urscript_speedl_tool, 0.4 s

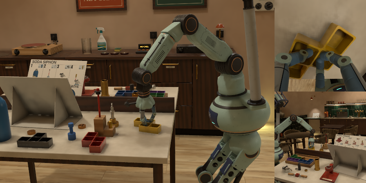R 30 609 1590, 8 98 18, 41 -20 89, 12, tips 0 -26 146, 7 3 146, -7 3 146. Base. Camera 1493, -1 27 96, 100 4 0

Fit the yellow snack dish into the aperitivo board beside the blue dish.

speedl(in_tool([-0.001, -0.001, 0.006, 0.00, 0.00, 0.00]), a=5)
rq_move(255)
set_thumb([0.000, 0.020, 0.000])
set_index([-0.005, -0.002, 0.000])
set_middle([0.005, -0.003, 0.000])
set_base([0.000, 0.000, 0.000])
